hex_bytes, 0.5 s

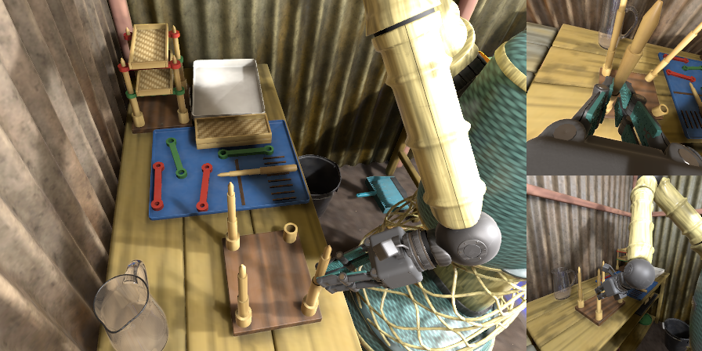R 144 599 305, -79 62 1, 2 0 100, 14. Camera 766, 3 74 67, 100 -4 0

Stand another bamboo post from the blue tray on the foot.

6EB7FD8EA8017AD805FF6
